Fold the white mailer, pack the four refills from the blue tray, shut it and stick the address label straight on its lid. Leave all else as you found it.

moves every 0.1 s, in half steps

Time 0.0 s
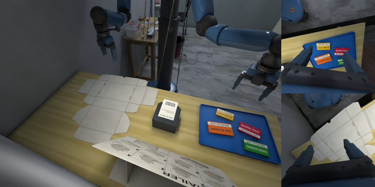C549 R446615427500600500573500432094e466582500 L614625350500600500573500432094e578576421

hold
B502498503
B508494511
B516488521
B523482531
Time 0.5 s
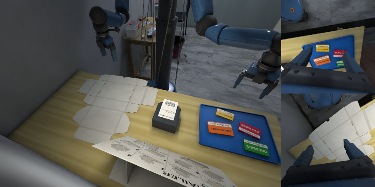C549 R446614422499600500576500435094e463582497 L616625353500600500576500435094e577576422

L492498498 B528478538
B532476543
B533475544
B532475544
B530477541
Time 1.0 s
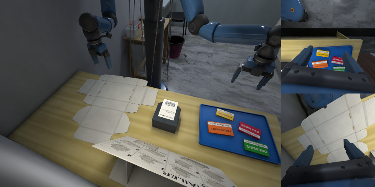C549 R439615405500600500586500449094e445582482 L619624365500600500586500449094e570576426

B525481535
B519486527
B512491517
B505496507
hold
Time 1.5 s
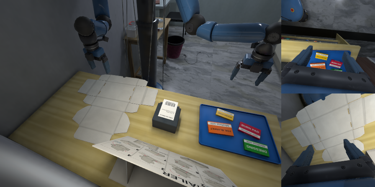C549 R438615396500600500589500455094e437582473 L620625370500600500589500455094e566576428

hold
R496504514496498500460 L471504510500498500460 B501500500
R487516521493498500460 L433510516501498502460
R478526529498496497460 L399514522499496503460
R473528537502494496500 L382516528499494503500
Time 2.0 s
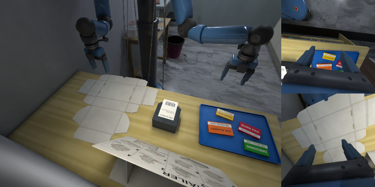C549 R436619402501600498590498458076e436584478 L604627374499600499591501458073e558582434

R475528540502494499460 L378518533500494504460
R478526541499496498462 L380518533500496504464
R480528542499496498500 L382520532500496504500
R479528540499494498500 L381522530500494504500
R479528540499494498500 L378522530500494504500
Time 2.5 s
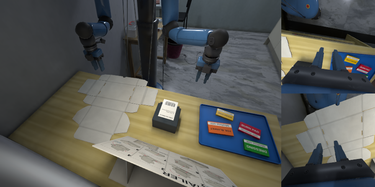C549 R429627413503600497593496462031e434588490 L570633382496600499593503462030e539590451

R477528539498494497500 L378520533500494504500
R477530539498494497500 L380518536500494504500
R477530539497496499500 L380520540500496504500
R478528541497496499500 L383520546500496504500
R479526540499494498500 L388520550500494504500
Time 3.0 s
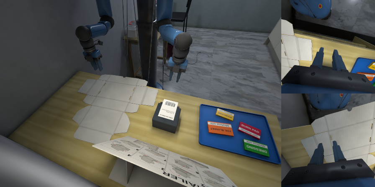C549 R422635424506600495594493467030e434590503 L537638393494600499594506467030e532591470

R479528540499494498500 L388520554501494506500
R478528538499496498500 L387520557501494506500
R478528538498496497500 L389520560500494504500
R477528537496496498500 L394522560500496504500
R480532533497496499500 L408526552500496504500
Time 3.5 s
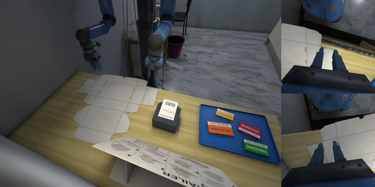C549 R416643434509599493595490472030e436591513 L507644409490600500595509472030e539588484

R486536527500496500500 L427532541500496504500
R493538516 L459536524
R498534504 L485534506
R499520498 L495520499
hold
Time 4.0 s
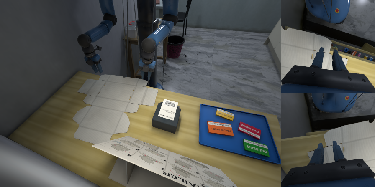C549 R415651437509599494596490473030e438591516 L499651414489599500596510473030e544588484

L499500498
hold
hold
hold
R502542499 L497542499
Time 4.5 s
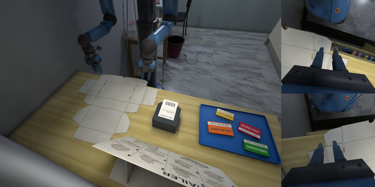C549 R415651437509599494596490473030e438591516 L499651414489599500596511473030e543588484

R503578498 L493578500
R503560498 L494560501
R503524498499500498500 L496524500
R509506499 L492506502
R515504498 L487500505
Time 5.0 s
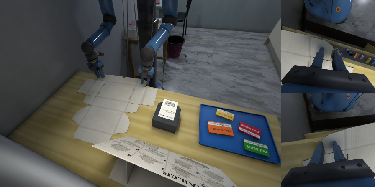C549 R416663436509599494596490473031e437591514 L497663414489599500596511473029e543588482

R517504497 L489500504
R512500497 L493498500
R512490497496500493500 L493486500499500505500
R512476497494500490500 L491474501500500512500
R513464499493500483500 L488464503499500519500
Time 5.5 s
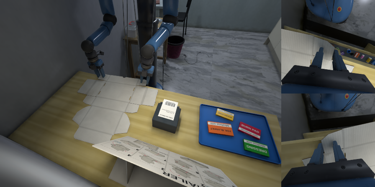C549 R417659436511599492595487473032e437591516 L496659414486599499595514473031e544588483

R513466499490500478500 L487466505503500524500
R497500502492500475500 L503498501507500524500
R482532506497500476500 L519530493509500520500
R491528501 L508528493
R511508496 L487508501
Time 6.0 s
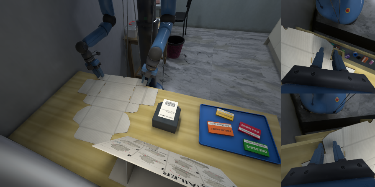C549 R416661436527596488592471474030e437591513 L497661413471596503592529474030e540588486

R519480496501500509500 L482482506496500493500
R521458497499500519500 L483460507489500485500
R530452496499500522500 L474452511487498482500
R539454491499502519500 L466454513488498484500
R546462487498502513500 L455460515492500491500
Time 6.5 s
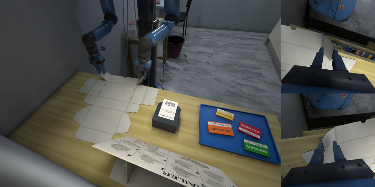C549 R423650435509599488596488473031e438591519 L491650416486599494596512473030e547588484

R551468484494502506500 L447466513493500500500
R557476483491500493500 L443476513496498509500
R560488483489500481500 L440488517501498521500
R555506486489500474500 L447506517505500527500
R547524489490500471500 L454524516508502530500
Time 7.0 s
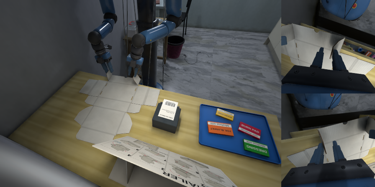C549 R437647431518596480594477474031e438590521 L477647419474596492594523474030e549588480

R541534487491500468500 L459534513509500532500
R537538488491500466500 L464538510509500532500
R527538491493500472500 L474538506507500528500
R516536495493500481500 L483536503506500522500
R508524498496500489500 L492524502
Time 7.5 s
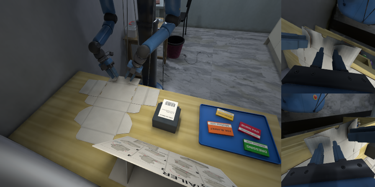C549 R445657428543587474584451477030e438590520 L468657422450586499584549476030e548588482

R503506501499500498500 L498506501
R497476502503500512500 L503478501496500489500
R488448503507500524500 L510448497493500476500
R472430496509500532500 L522430482491500468500
R453432483510500533500 L533432462491500466500
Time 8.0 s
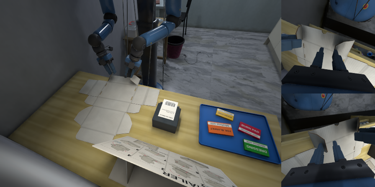C549 R442648428530593477590465475030e438590521 L471648420462592495590536474030e548588480

R433462453509500527500 L533460425493500472500
R418494423507500519500 L529492392496500477500
R410508409507500517500 L528508374498500480500
R409510408506500515500 L529510372497500483500
R412516410505500513500 L526516375497500488500
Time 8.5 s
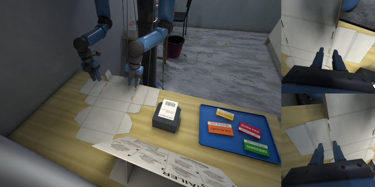C549 R421645409511598484595485473030e432589496 L479645392482598492595515473030e533591465

R419524413503500510500 L523524382498500489500
R430530420503500505500 L519530394
R442532430 L514532409501500497500
R457526446500500500500 L510526429
R470518464500500500500 L507516452
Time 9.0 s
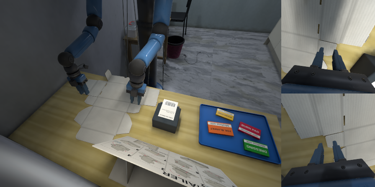C549 R402653387508599487596489473030e423580471 L484653364487599493596511473030e523588443

R486508485 L505508476
L501500495500500500500
R502498503
R501500502500500500500
hold
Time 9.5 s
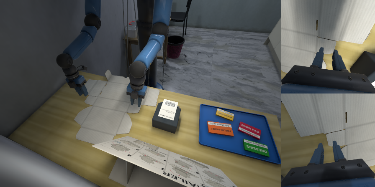C549 R401654386507599487596489473030e421578467 L484653362487599492596511473030e523587440

hold
hold
hold
R510528494 L510530497
R517556490500498500500 L518558494500498500500
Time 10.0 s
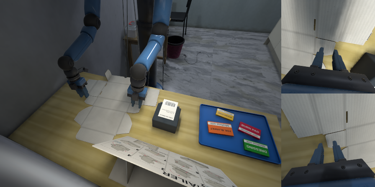C549 R402658385507599487596489473030e421577466 L485658362487599493596511473030e523587439

R514544492 L513546495
R506518494 L502518496
R510504497 L491504501
R514502496 L484502505
R512502497 L484502505
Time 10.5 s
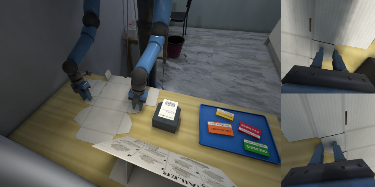C549 R405662384507599487596490474031e422574462 L485662362487599492596510474031e522586438

R510500497499500498500 L489500502
R510488497497500495500 L489488502501500506500
R510476497496500489500 L488474503502500511500
R515466498494500482500 L485464506503500517500
R515466498492500479500 L488466507504500523500
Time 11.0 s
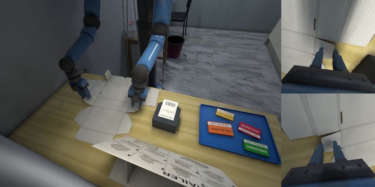C549 R405657383514598484595483474032e421576465 L484657362481598493595517474031e523587439

R498498504493500476500 L503498501507500524500
R482532508496500477500 L518532494508500521500
R491530501 L507530496505500513500
R510508494 L489508502
R518480494501500509500 L482480506496500493500
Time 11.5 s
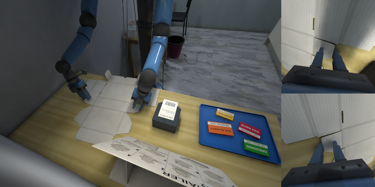C549 R404660383524596482593472475032e417574463 L485660361471596497593528475031e525587438

R521458497503500517500 L482458508493500483500
R531452498505500520500 L473450513492500479500
R541456495504500519500 L464454514492500482500
R548464488503500512500 L453462514496500489500
R551468484500500504500 L447468513498498497500
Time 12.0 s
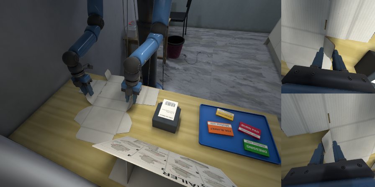C549 R414648381507599485596489474031e426578467 L476648364486599490596511474030e521587441

R557476483496500493500 L443476513501500509500
R560488483492500482500 L440488517504500519500
R555506486492500475500 L447506517506500526500
R547522489492500470500 L455524517508500530500
R541534487491500468500 L460536514509500532500
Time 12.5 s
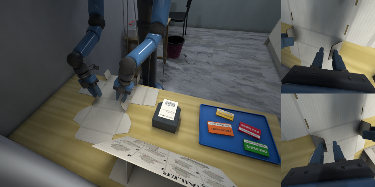C549 R428649377527594478591468475030e428578467 L461649368466594495591532475030e520587441

R537538488491500468500 L461540509509500534500
R525538492493500472500 L473540505507500528500
R516536495494500478500 L484534505505500520500
R509524499496500489500 L492522502
R503506501499500498500 L498506501
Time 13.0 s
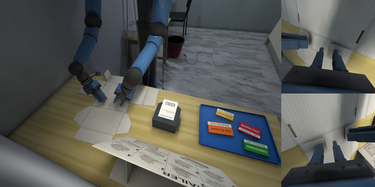C549 R434658376544586473584450477030e424575462 L456658369449586499584549477030e520587439

R498478504503500512500 L504476500497500490500
R491450505507498524500 L510448501493502476500
R487432513507492531500 L523430512489510469500
R485434523503482533500 L534428531487520470500
R498464536497462527500 L543448565485538479500
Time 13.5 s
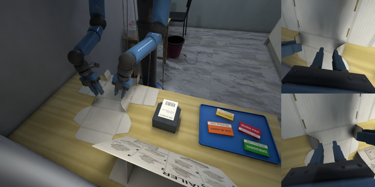C549 R431644379525595479595472486030e429580469 L462643374468595495589528463030e521588444

R511494547493444520500 L549474594485556486500
R518508547493436516500 L550488605484562489500
R522512541492436514500 L550492605484564489500
R538512524493438511500 L549496599480562486500
R552514506493440509500 L547502591476560484500
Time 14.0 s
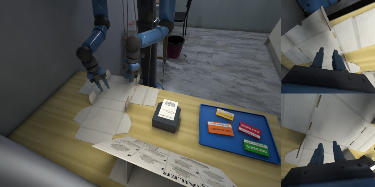C549 R439646389522597486588486544030e432583477 L475640402478597494555507417030e535591467

R560514492493440509500 L544506583474558480500
R566514487493440509500 L542506580473556478500
R568512486492442507500 L540506581473556481500
R568512486492442507500 L540506581473556481500
R565514485492444507500 L539506579473554481500
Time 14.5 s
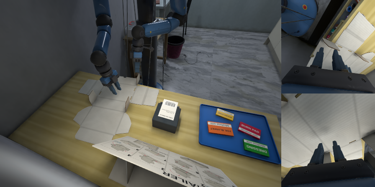C549 R455650386521597492555495583030e439580470 L485641423488597478507479403030e558586481

R562514487494446506500 L536512574474550480500
R545514490495460503500 L527544554482538485500
R526516494497478502500 L517574532489522493500
R510514497498490501500 L507574517496510498500
R499508498 L501554509
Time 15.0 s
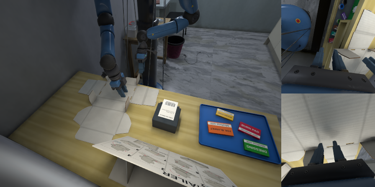C549 R466655383520598494526500597030e443576464 L492656436491594466475465410030e573581473

R498504501 L499528505
hold
hold
hold
R498520504 L496500493
